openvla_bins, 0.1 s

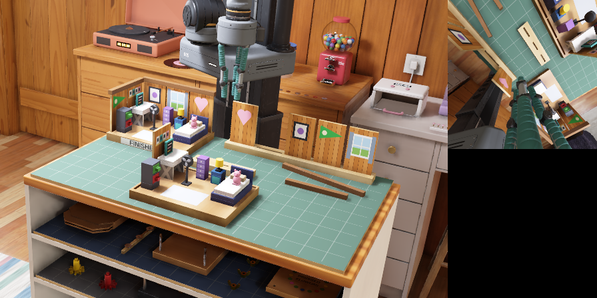R 22 -151 1645, -7 93 37, -34 33 -88, 26. Base. Camera 681, 7 -92 -38

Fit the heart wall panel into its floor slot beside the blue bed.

135 128 138 129 131 130 53 128 128 128
